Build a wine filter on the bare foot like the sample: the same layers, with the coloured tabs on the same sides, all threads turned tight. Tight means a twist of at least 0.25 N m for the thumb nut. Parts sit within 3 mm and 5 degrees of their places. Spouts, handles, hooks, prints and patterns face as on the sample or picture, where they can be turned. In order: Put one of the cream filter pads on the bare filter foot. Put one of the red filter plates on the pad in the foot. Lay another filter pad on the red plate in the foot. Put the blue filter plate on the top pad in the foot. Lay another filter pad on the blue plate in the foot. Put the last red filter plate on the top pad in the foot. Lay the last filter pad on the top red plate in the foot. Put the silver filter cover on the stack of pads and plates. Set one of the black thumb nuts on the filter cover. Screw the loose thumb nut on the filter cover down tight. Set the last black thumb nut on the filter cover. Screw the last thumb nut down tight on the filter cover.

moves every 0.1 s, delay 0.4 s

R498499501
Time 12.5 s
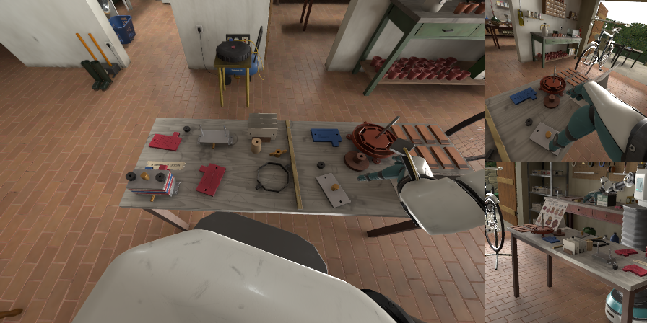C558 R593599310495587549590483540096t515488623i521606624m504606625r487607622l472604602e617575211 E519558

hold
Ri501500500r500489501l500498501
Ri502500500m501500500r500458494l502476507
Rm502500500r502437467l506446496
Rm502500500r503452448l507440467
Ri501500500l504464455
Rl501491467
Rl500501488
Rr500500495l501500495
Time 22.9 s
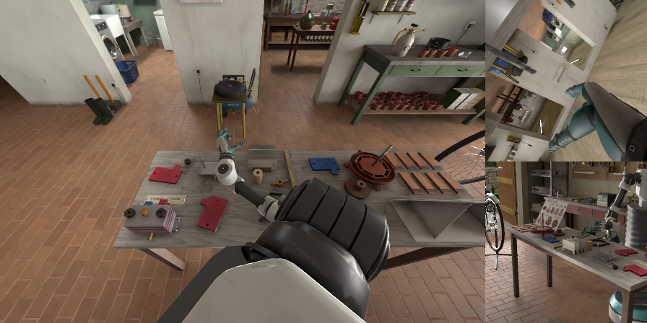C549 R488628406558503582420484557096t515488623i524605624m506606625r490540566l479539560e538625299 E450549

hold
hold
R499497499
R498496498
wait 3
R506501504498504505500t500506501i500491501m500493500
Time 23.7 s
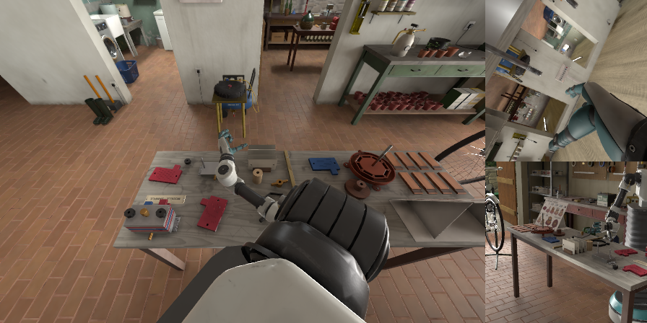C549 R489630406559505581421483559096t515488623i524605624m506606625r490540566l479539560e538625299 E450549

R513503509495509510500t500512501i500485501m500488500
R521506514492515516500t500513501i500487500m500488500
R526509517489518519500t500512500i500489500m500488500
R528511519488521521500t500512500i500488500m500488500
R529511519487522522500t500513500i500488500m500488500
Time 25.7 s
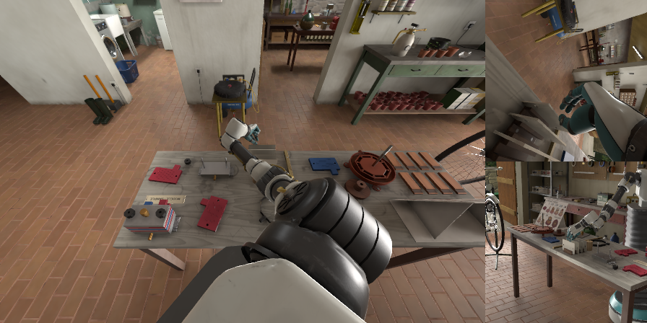C549 R516650423557582499500501600008t516537623i523559624m506560624r490541565l479539559e523610326 E450549

hold
R501498498
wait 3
R500498499
R500500499
R500502499500500501500
R500504498
R501504498
R501504498
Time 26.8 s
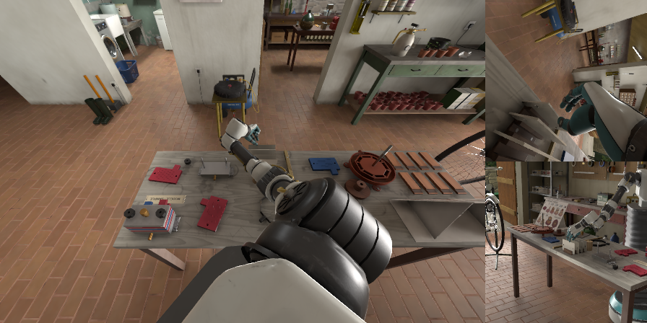C549 R516650422557582499500501600017t515531624i523563626m506563625r490540566l478539560e524610326 E450549

R501503499
R500504499
R500503499i500499500
R499504498
R500503499t500505500i500494500m500495500
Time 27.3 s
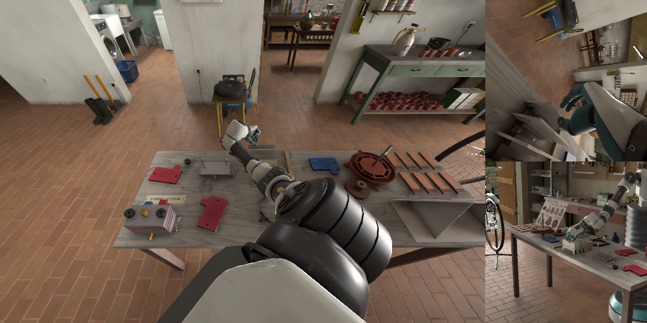C549 R516652422556583499500501600017t515531624i523563626m506563625r490540566l478539560e524610326 E450549

R500503499
R500501499t500505500i500494500m500495500
R500500498t500504500i500494500m500495500
R500500498t500504500i500494500m500495500
Rt500504500i500495499m500495500
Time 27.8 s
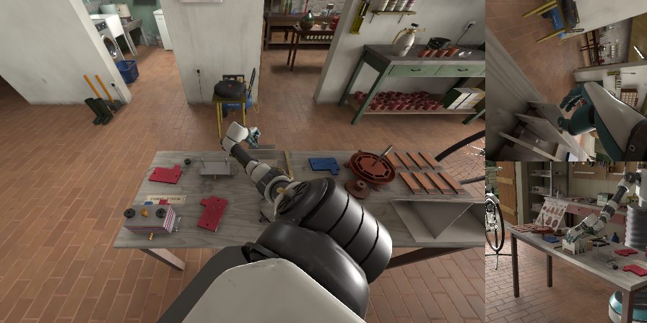C549 R516655422556583499500501600014t515532624i524561626m506562625r490540566l478539560e523611325 E450549

R500500499t500503499m500499499
Rt501510496i499495498m500497498r500500498l500500498
Rt502516494i498492497m500495497r500500497l501500497
Rt502518493i497491496m499494496r500500497
Ri497490496m499493496r500500497l501501497
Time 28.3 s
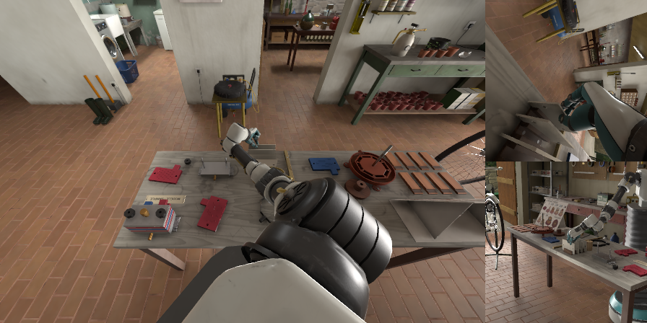C549 R516656423556583499500501600001t515537625i524553626m506554626r490540566l478539560e523611325 E450549

R500499498r500500497
Rm500494497r500500497l500500498
R500497498r500500497l500500498
R500491498
R500480499t503517494r500501497l500501498
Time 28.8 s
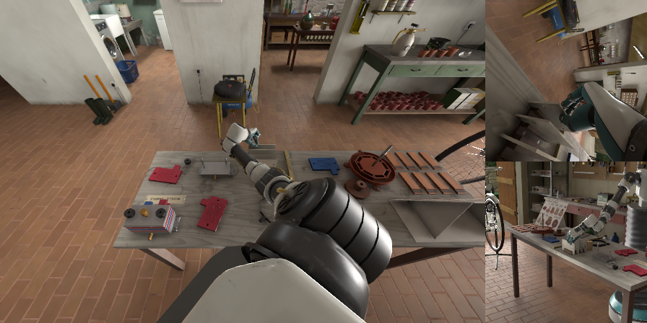C549 R516656423556583499500501600000t515539624i524552626m506553624r490540563l479539556e522611326 E450549

R499468500501496498500
R496461502501490495500
R489458502502483491500r499501499l500501499
R480456503502479489500
R473460499502476486500
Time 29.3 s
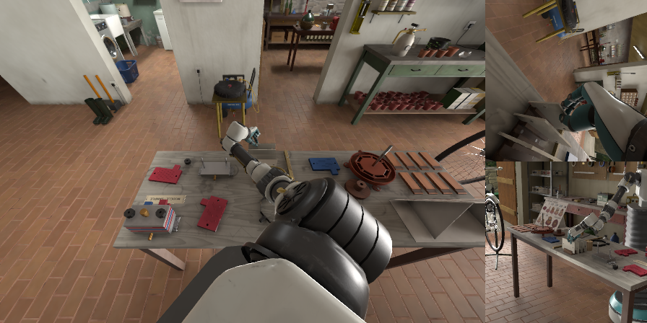C549 R516653422556583499500501600000t515539624i524553626m506553624r491541558l479540553e523611325 E450549

R469468494501475485500r500501499
R468477487499475483500
R470485483498475483500
R473490480497476482500
R476494478497475481500
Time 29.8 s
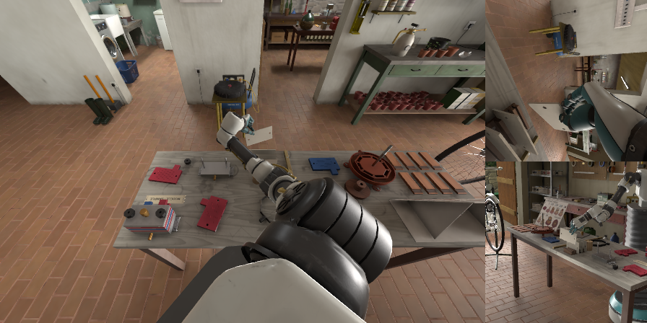C549 R510635425565574517474500597000t515539624i524552626m506554625r490542557l478542552e526610326 E450549

R478497477496476481500
R480499477496476481500
R480501476497476481500
R482502476498476481500
R484503476498476481500
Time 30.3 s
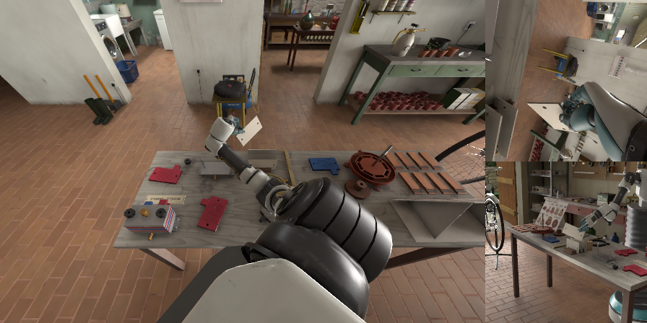C549 R496628417571553546437518576000t515539624i524552626m506554625r490542556l478542551e523616319 E450549

R485504476498476480500
R486505477498476480500
R487505478499476480500
R488506478500476481500
R489507478500476481500
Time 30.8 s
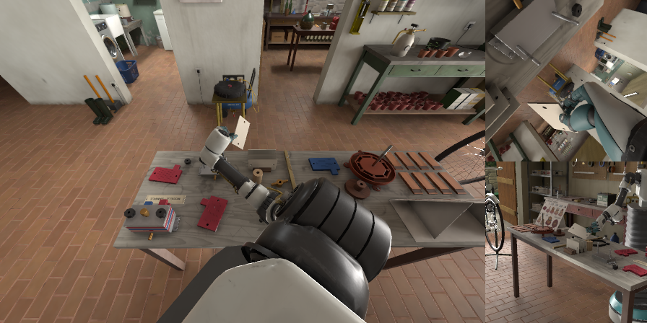C549 R487629408562535570423543546000t515539624i524552626m506554625r490542556l478542551e524622309 E450549

R490508479501476481500
R490507480502476480500
R491508481502476481500
R492508482502476481500
R493509483503475481500
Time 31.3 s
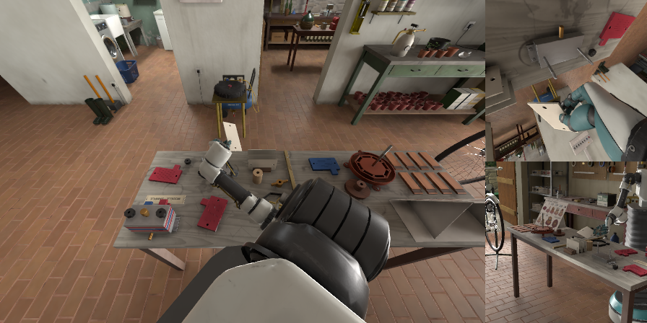C549 R480632399539520590428568516000t515539624i524552626m506554625r490542556l478542551e527626299 E450549

R494509485504475482500
R495510486504475482500
R496511487504475483500
R496511488505474483500
R497512490505474483500
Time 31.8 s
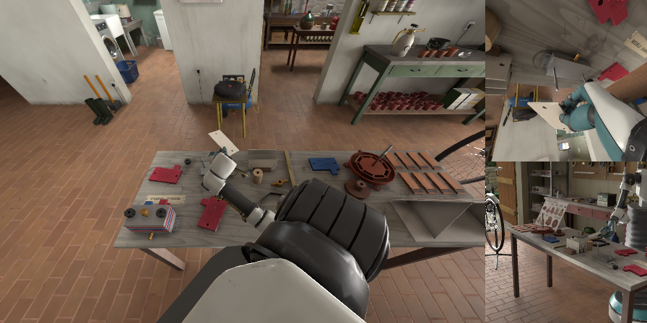C549 R475635392509509599448585496000t515539624i524552626m506554625r490542556l478542551e532629291 E450549

R498512493505476484500
R499512495505478486500
R499511497504481488500
R500509498502485491500
R499505499501490494500
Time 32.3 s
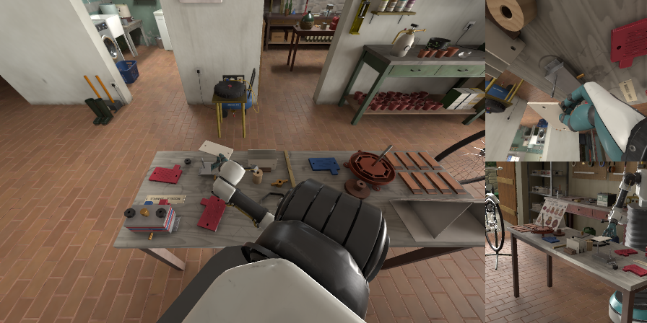C549 R472641385466505594481597487000t515539624i524552626m506554625r490542556l478542551e542628287 E450549

hold
R499500500t503517493i497489496m500494498r500501500
hold
hold
hold
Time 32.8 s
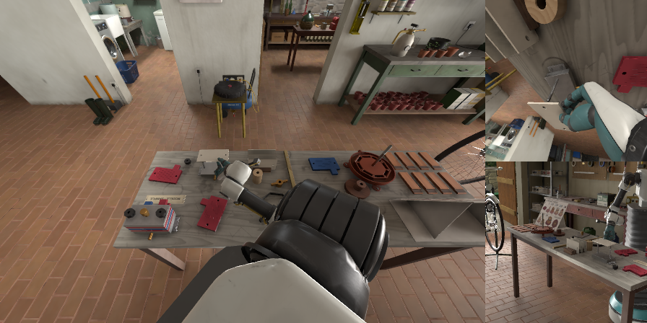C549 R471646384444508583499599490000t515539624i524552626m506554625r490542556l478542551e549625290 E450549

hold
hold
R498499500
hold
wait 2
Rt504517494i498490496
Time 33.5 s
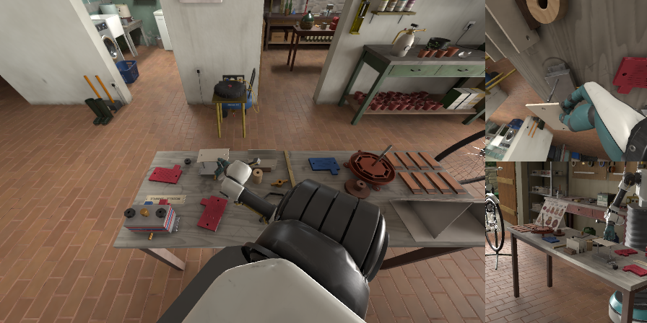C549 R471646384444508583499599489000t515539624i524552626m507554625r490543556l478542551e550624290 E450549

R500499499498500501500m499493497
R500500498495500502500
R500500498492500503500
R499500498492500503500
R499501498494500502500
R499503499
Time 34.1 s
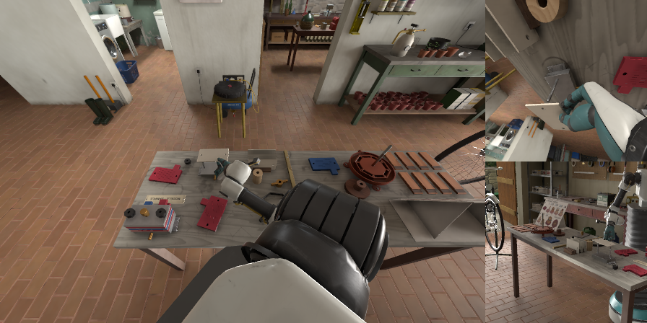C549 R471647384444509583499599489000t515539624i525552626m507554626r490543556l478542551e550624290 E450549

R499504499
R499504499t504517493m499492496
R499504499
R500505499
R499505500
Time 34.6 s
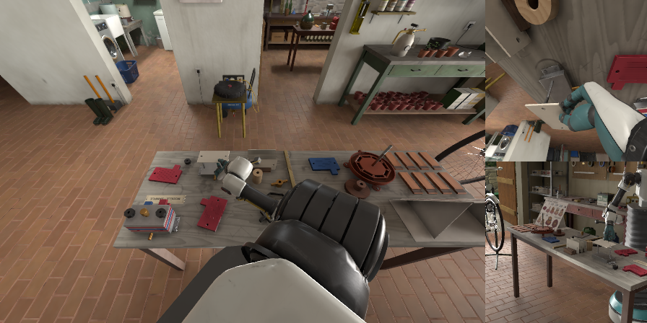C549 R471648383444515581495598479000t515539624i525552626m507554626r490543556l478542551e552623293 E450549

R499504499
R499502500
hold
hold
hold
